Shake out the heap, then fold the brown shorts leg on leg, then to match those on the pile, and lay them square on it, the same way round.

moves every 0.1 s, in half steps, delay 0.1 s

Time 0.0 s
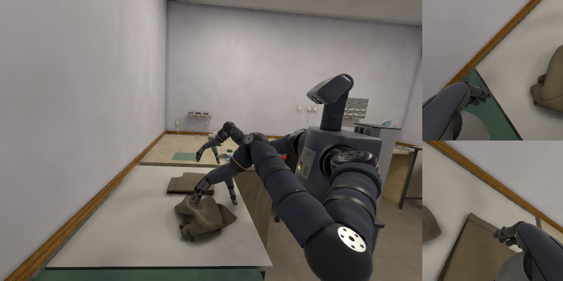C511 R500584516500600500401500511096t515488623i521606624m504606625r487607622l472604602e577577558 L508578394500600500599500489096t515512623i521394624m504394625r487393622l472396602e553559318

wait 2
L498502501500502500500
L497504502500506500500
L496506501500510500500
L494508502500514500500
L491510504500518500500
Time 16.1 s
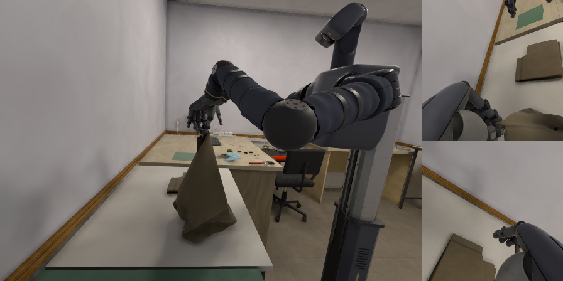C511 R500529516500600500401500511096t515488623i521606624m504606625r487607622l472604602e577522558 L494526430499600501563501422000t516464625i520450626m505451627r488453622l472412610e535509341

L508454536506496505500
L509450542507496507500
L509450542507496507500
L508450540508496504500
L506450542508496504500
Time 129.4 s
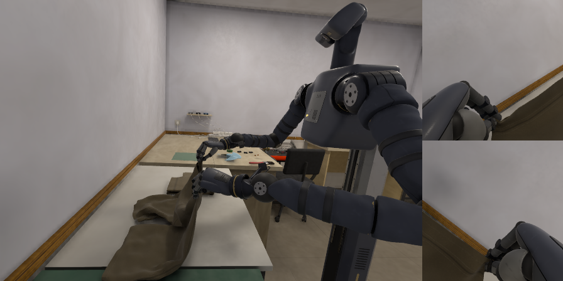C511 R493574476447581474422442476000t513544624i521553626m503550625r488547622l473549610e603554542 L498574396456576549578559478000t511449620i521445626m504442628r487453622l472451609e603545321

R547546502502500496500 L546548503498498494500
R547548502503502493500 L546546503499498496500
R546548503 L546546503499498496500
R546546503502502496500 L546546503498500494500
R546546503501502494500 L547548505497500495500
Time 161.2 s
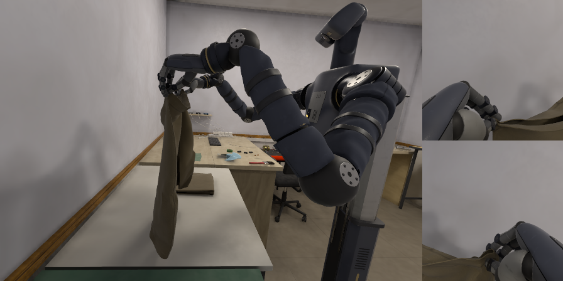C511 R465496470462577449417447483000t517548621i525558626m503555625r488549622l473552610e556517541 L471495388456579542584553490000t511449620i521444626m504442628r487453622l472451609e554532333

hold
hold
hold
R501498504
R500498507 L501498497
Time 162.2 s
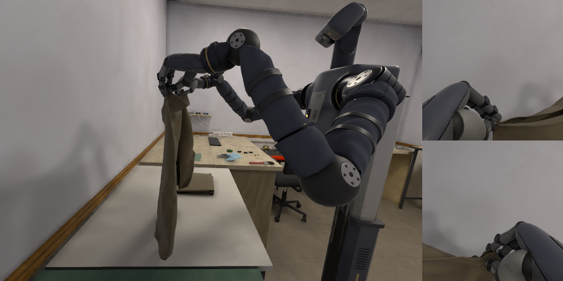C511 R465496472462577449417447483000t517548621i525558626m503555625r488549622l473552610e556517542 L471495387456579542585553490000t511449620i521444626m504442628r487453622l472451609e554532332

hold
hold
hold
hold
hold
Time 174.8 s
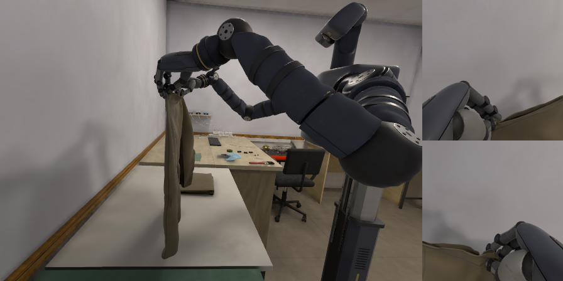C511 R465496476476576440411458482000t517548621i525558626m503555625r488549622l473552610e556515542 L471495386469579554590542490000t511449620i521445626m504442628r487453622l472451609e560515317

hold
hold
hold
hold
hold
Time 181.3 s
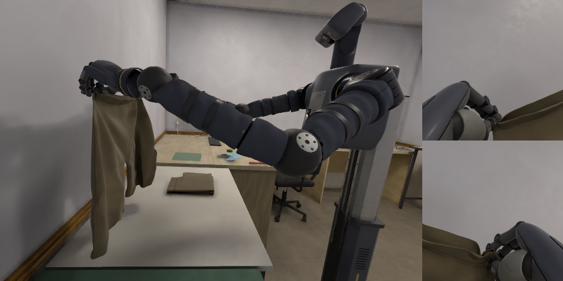C511 R415500474422557472443418493000t517548621i525558626m503555625r488549622l473551610e540511512 L421499385432554550557582489000t511449620i521445626m504442628r487453622l472451609e539522345

R479498502503506508500 L480498499498498508500
R489500502501504504500 L490498500499500506500
hold
R500498500501500502500 L500498500
hold
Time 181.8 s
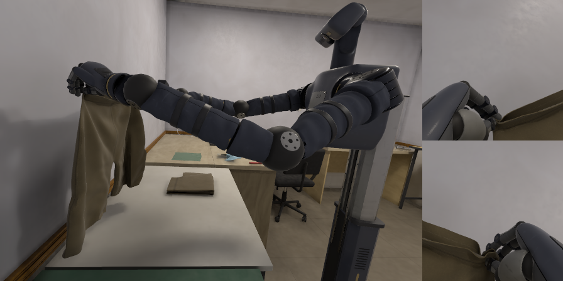C511 R411500475419553476447416493000t517549621i525558626m503555625r488549622l473551610e538509508 L416499385429550550552585489000t511449620i521445626m504442628r487453622l472451609e536523349

hold
hold
hold
hold
hold
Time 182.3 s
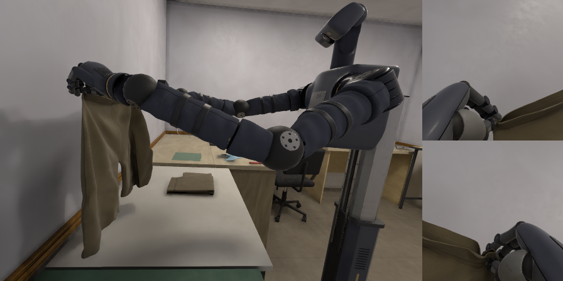C511 R410500474419553476447415493000t517549621i525558626m503555625r488549622l473551610e538508508 L416499385429550550552585489000t511449620i521445626m504442628r487453622l472451609e536522349

hold
hold
hold
R501500502 L502500499
R501504502 L502504499
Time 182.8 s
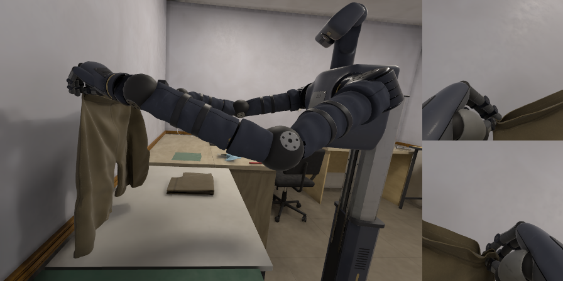C511 R410500474419553476447415493000t517548621i525558626m503555625r488549622l473551610e538508508 L416499385429550550552585489000t511449620i521445626m504442628r487453622l472451609e536523349

R501508502 L503508501
R503514501 L503514501
R503520501 L503520498
R503524501499498498500 L503526498499502498500
R504530502 L504528499
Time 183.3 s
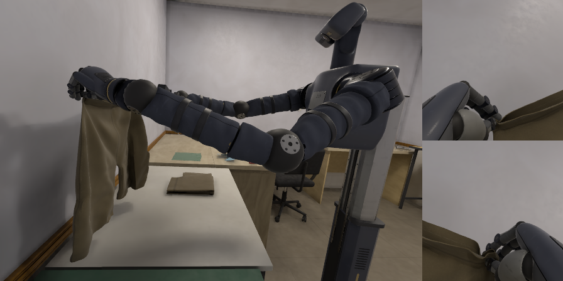C511 R411504474419553475447416493000t517548621i525558626m503555625r488549622l473551610e539510508 L417504385429550550552585489000t511449620i521445626m504442628r487453622l472451609e537525350

R505532504 L506532501499502498500
R508538502502498499500 L507538500499502498500
R508540502 L507540500499502498500
R510540500501498497500 L510542500499504498500
R513540501501498497500 L512540499
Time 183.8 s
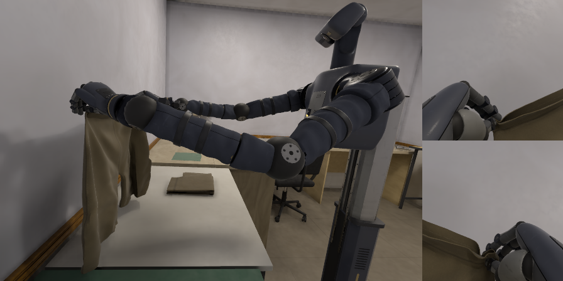C511 R412514475420554474446416492000t517548621i525558626m503555625r488549622l473551610e540514510 L418514385431552551554583487000t511449620i521445626m504442628r487453622l472451609e539530352

R517536503501496497500 L516536499501504497500
R519530504499494496500 L520530501499504496500e516512484
R529522504500490493500 L529522500498504494500
R539518505499488491500 L540518499499504491500
R553514503498486489500 L553516500499504491500
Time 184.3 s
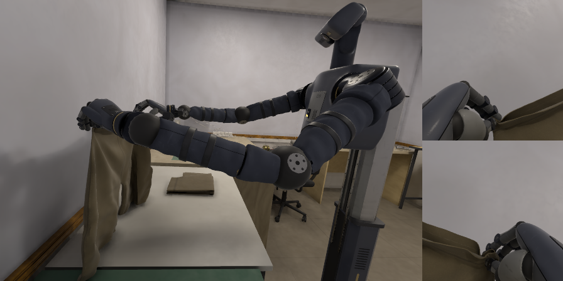C511 R417523475424558470443419488000t517548621i525558626m503555625r488549622l473551610e544517519 L423523385436555553556581485000t511449620i521445626m504442628r487453622l472451609e545534347

R563512503499484488500 L563512501499506491500
R570510503500484490500 L569510502499506491500
R575510504500486490500 L573510501499506491500
R577512503499486488500 L576510502498506489500
R574510503498484489500 L574510503498506489500
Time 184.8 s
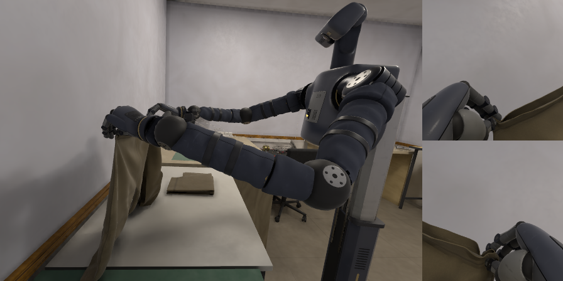C511 R437528476436565459437425480000t517548621i525558626m503555625r488549622l473551610e554519537 L443527385444562555563575480000t511449620i521445626m504442628r487453622l472451609e558536332

R572512502498484489500 L570512501499506491500e550488449
R567514503499486488500 L566516501499504491500
R560520503499490491500 L559518501499502491500
R554522502500494493500 L553522503498502494500
R553526500501496494500 L550526502499500496500
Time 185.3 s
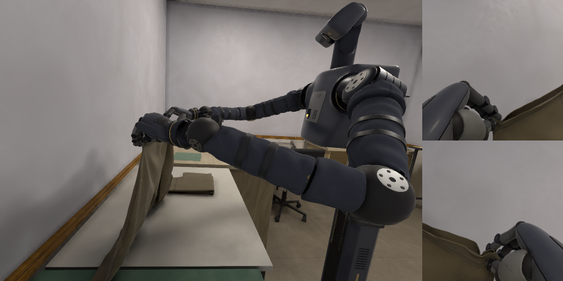C511 R453532476445569453433430475000t517548621i525558626m503555625r488549622l473551610e563517549 L459532386450566555568570478000t511449620i521445626m504442628r487453622l472451609e571533321

R550526502501498494500 L550530502499500496500
R549532501501498494500 L549532501498500494500
R549534501499498496500 L547532502
R547536502499498496500 L546536503499500496500
R546538503501498494500 L546540503498498494500
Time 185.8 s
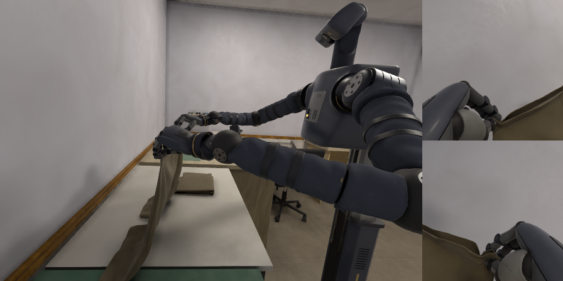C511 R466541477449572452431433473000t517548621i525558626m503555625r488549622l473551610e573526553 L472540386452569555571567477000t511449620i521445626m504442628r487453622l472451609e581532315

R544540501501498494500 L544540501
R543542502499498496500 L544542501498500497500
R543544502499498496500 L543544502497500495500
R543546502501500494500 L543546502498498494500
R543548502501500494500 L543548502498498494500
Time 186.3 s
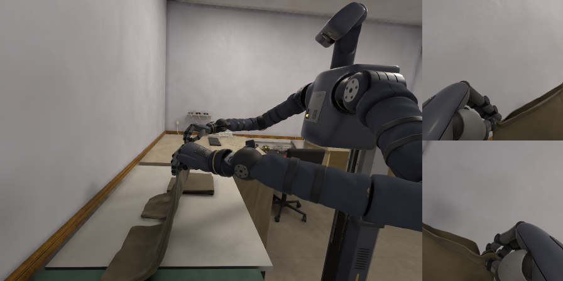C511 R479554477454575452428437472000t517548621i525558626m503555625r488549622l473551610e583532555 L485554387455572553574563477000t511449620i521445626m504442628r487453622l472451609e592536315

R542548501498498494500 L542548501
R540550502499498496500 L540550502499500496500
R540552502501498494500 L540552502498500494500
R540552502501498494500 L540552502498498494500
R541550504501498494500 L542552501
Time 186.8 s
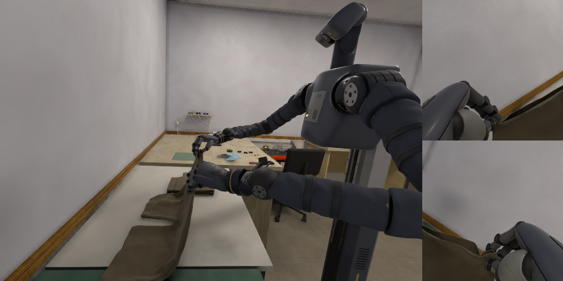C511 R489567478458577452425440471000t517548621i525558626m503555625r488549622l473551610e591537556 L495566387457574552577560477000t511449620i521445626m504442628r487453622l472451609e602538316

R541550504501500494500 L543552502499498496500
R540552502501500494500 L540552502498498494500
R542552501499498496500 L540552502497500495500
R540552502499498496500 L540552502497500495500
R540552502501498494500 L540550502498498494500
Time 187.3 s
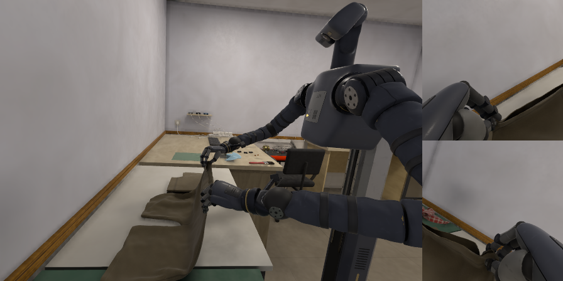C511 R500581478462578451423444470000t517548621i525558626m503555625r488549622l473551610e600540556 L506581388460577550580556477000t511449620i521445626m504442628r487453622l472451609e610540317

R541550504501498494500 L542552501
R542550505501500494500 L542550501499498496500
R543550502501500494500 L542548501498500494500
R542548501501498494500 L543548502498500494500
R541546504499498496500 L543548502497498495500
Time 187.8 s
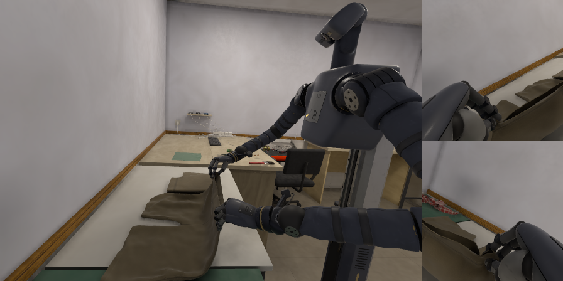C511 R512595479466581451420448469000t517548621i525558626m503555625r488549622l473551610e607543555 L517594388463579549582552478000t511449620i521445626m504442628r487453622l472451609e617540318

R544546504501500494500 L543546502499496496500
R546544503501502494500 L544544501499496496500
R544542501501504494500 L546542503498494494500
R544542501501506494500 L546542503498494494500
R546542503501506494500 L543542502499494496500
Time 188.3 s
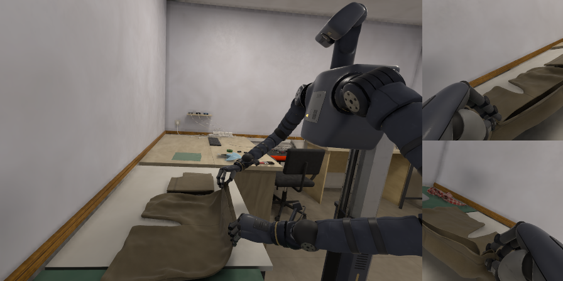C511 R523607479469582452417452470000t517548621i525558626m503555625r488549622l473551610e617547552 L529607389465581546586548481000t511449620i521445626m504442628r487453622l472451609e626543323

R543540502501504494500 L543540502499492496500
R538536503502504496500 L540538502498492494500
R536532502502504496500 L536534502497494495500
R534530504502504496500 L533530502498496497500
R531528503502504496500 L532528500499496496500
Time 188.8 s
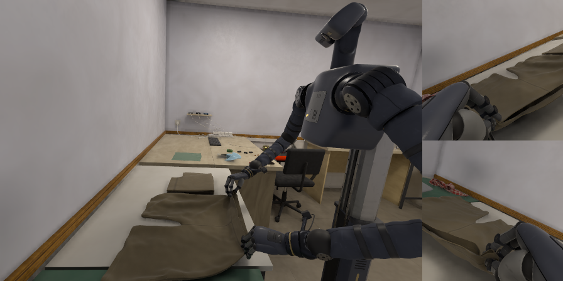C511 R534617480471584455414456473000t517548621i525558626m503555625r488549622l473551610e626550549 L540617390466583543589544485000t511449620i521445626m504442628r487453622l472451609e634545329

R527526501502504496500 L527524501499496496500
R524522500 L523522501501496497500
R521518503501502497500 L520518501499496498500
R517514503501502497500 L517516500499496498500
R513512501 L514512500
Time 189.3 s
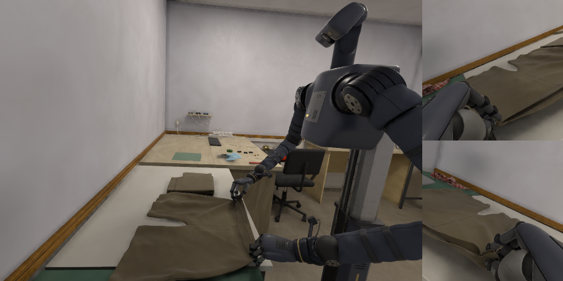C511 R541624481472586456412459475000t517548621i525558626m503555625r488549622l473551610e631551546 L547624390466584542590542489000t511449620i521445626m504442628r487453622l472451609e637546332

R513510501502502499500 L512510499501498497500
R508506502 L507506500
R503502501 L504504499
R501502502
hold
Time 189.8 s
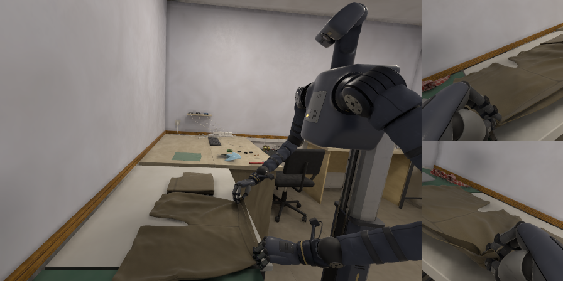C511 R543625481472586457412459476000t517548621i525558626m503555625r488550622l473551610e633552545 L549625390467585542591541489000t511449620i521445626m504442628r487453622l472451609e638546333

hold
hold
hold
R501500502501496502500 L500500500497502499500
R501500502502492506500 L500500500494504499500
R501500502502488511500 L498500501493506497500
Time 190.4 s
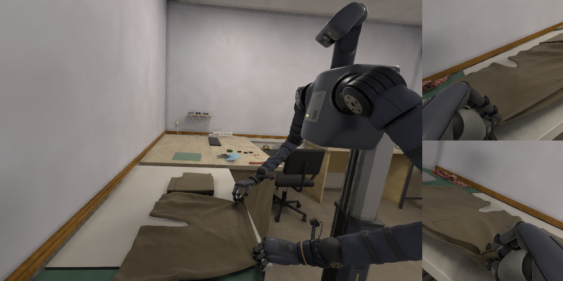C511 R543625481472586457414458473000t517548621i525558626m503555625r488549622l473551610e631551546 L549625390468586541591540487000t511449620i521445626m504442628r487453622l472451609e638546333

R501502502505484514500 L498502501491508497500
R499502503506480515500 L498502501491510497500
R499502503506480515500 L498502501491510497500
R499502503506480515500 L498502501489512495500
R501504502504480517500 L498502501489512495500
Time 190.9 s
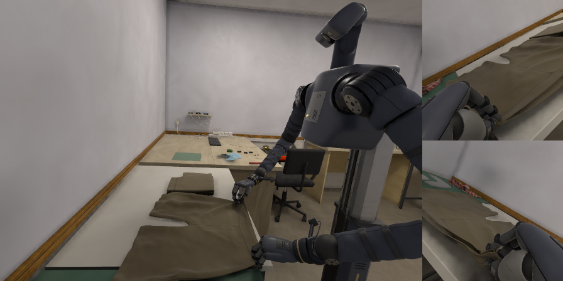C511 R543626481467584456426448457000t517548621i525558626m503555625r488549622l473551610e623548551 L548626391474590536590535475000t511449620i521445626m504442628r487453622l472451609e637546332

R501504502504480517500 L498502501491510497500
R499502503506480515500 L499502503491510497500
R499502503503484512500 L499502503492508498500
R499502503503490508500i494477490 L500502500494506499500
hold
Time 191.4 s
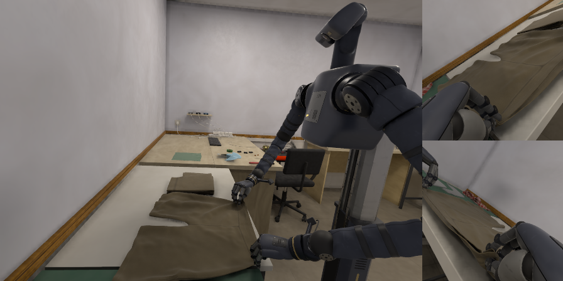C511 R543627481464581453440442445000t517549621i525558626m503555625r488549622l473551610e617547552 L548627391479593531588531465000t511449620i521445626m504441628r487453622l472451609e636547332

R501498502501498502500
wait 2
R498500501m502490495
Rt504524486
Rt503515492i497482493m502494497r499503500l499503500
R500496500t500500499i498491496m501499498r500506500l500505500
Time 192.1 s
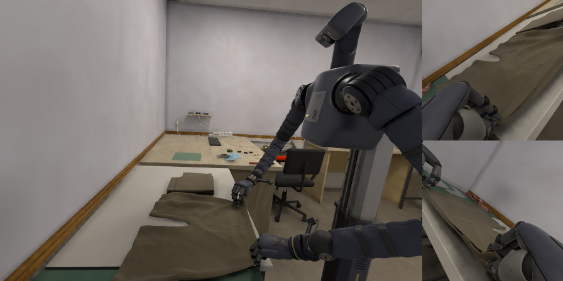C511 R543627481464581453441442444000t516549621i522559627m504555626r488550622l473551610e617547552 L548627391479593531588531465000t511449620i521445626m504441628r487453622l472451609e635547332

R500494500t499480503i499506498m500511499r500515500l500518500
R500492500t499486504i500499499m500503500r500507500l500506500
Rt499477503i499508499m500511500r500511500l500511499
R500496500t500484501i500510500m500510500r500510500l500510499
Rt500489500r500510500
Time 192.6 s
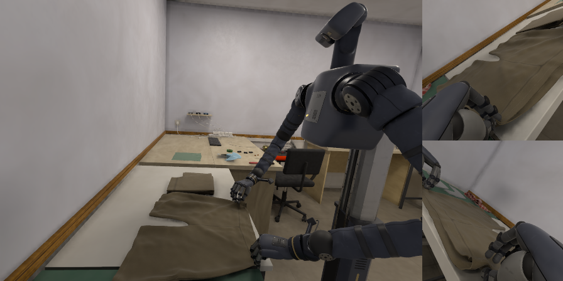C511 R543625481464581454441442444025t515526625i521566625m504566625r487565622l472567609e617546553 L548627391479593530588531465000t511449620i521445626m504441628r487453622l472451609e635547332

Rt500496500m500505500
hold
Rt500501500r500501500
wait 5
R499500498
hold
hold
hold
R503496501
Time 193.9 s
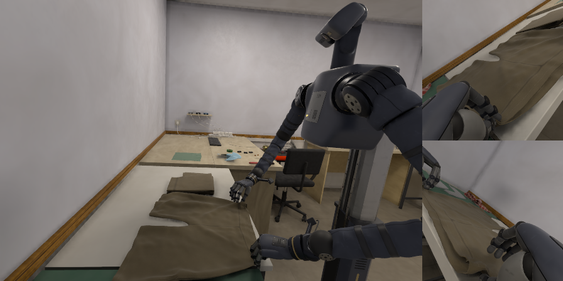C511 R543625481464581454441442444033t515523624i521571625m504571625r487571622l472573609e617546553 L548627391479593531588531465000t511449620i521445626m504441628r487453622l472451609e636547332

R506490505t500499500m500501500r500501500l500501500
R511482512
R516474516t500498500i500501500r500502500l500502500 L500500500
R515462519502500499500m500501500r500501500
R510452522503502498500i500502500m500501500r500501500l500502500
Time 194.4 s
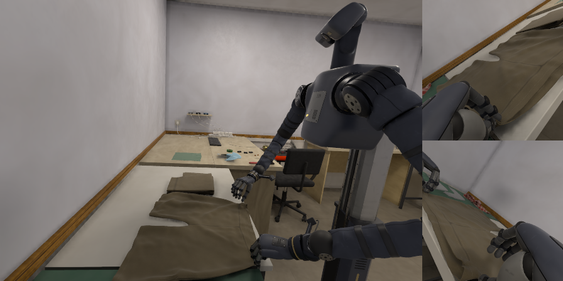C511 R546619484464581454441442444036t515521624i521572625m504572625r487573622l472575609e620541558 L548627391479593531588531465000t511449620i521445626m504441628r487453622l472451609e635547332

R500444522508504494500t500499500
R490440521515506490500t500499500m500501500r500501500
R480438521515508487500t500499500i500501500m500501500
R472438519515508487500t500498500i500501500m500502500r500502500l500501500
R465436519517508489500r500501500
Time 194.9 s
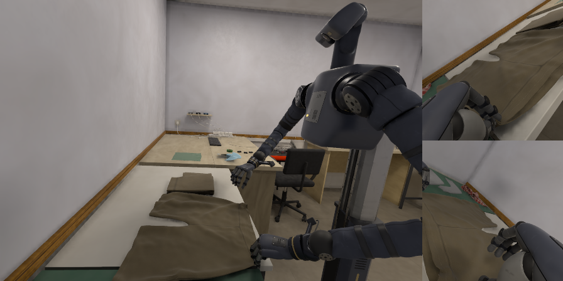C511 R543603491469589466433455442039t515520624i521574625m504574625r487574622l472576609e622529566 L548627391479593531588531465000t511449620i521445626m504441628r487453622l472451609e635547332

R462438516518508488500i500501500r500502500l500502500
R461440510517508489500r500501500
R460442505515508490500t500499500i500501500m500501500
R462444504512508489500
R461446503508508490500t500499500i500501500r500501500l500501500
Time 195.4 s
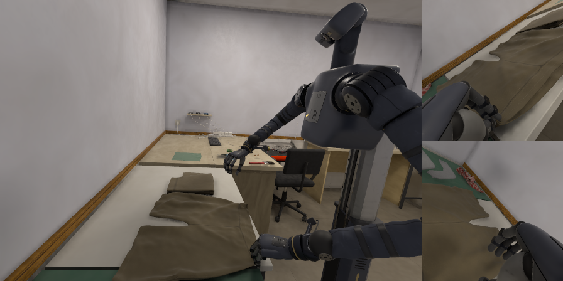C511 R532588494477596482424471442042t515518624i521575625m504575625r487576622l472578609e615521570 L548627391479593530588531465000t511449620i521445626m504441628r487453622l472451609e636547332

R458448502506508491500
R455450501504508492500t500499500i500501500m500501500
R454450500504508492500
R451450499506508491500t500499500i500501500r500501500l500501500
R447450497506508491500
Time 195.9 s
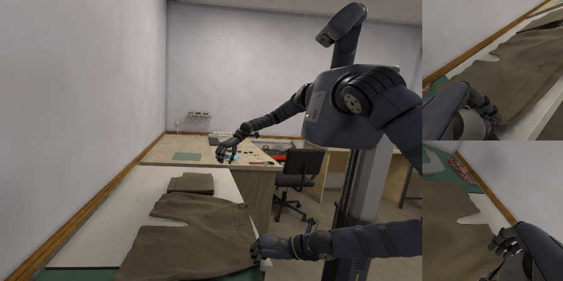C511 R519573495485598489417482447044t515517624i521576625m504577625r487577622l472579609e605521569 L548627391479593530588531465000t511449620i521445626m504441628r487453622l472451609e636547332

R446452495506508491500t500499500i500501500m500501500
R447456493507508493500
R449460493505506494500
R458468492504506495500
R466474492504506495500t500499500i500501500r500501500l500501500
